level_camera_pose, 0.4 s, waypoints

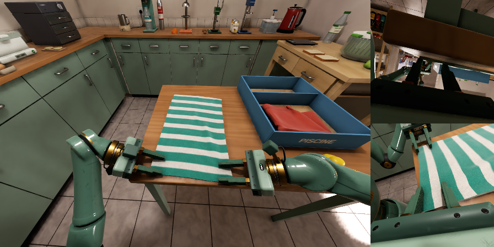R 116 380 160, -88 45 17, 19 1 98, 39. L -84 380 185, 90 44 -4, 5 1 100, 40. Base. Head 3 46. Camera 397, 0 72 70, 100 0 0
R529595290412545517519501598039 L479595296590544496505501600040 B500500500 E500500

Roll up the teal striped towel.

R529596290412545517519501598039 L479596296589545495505501600041
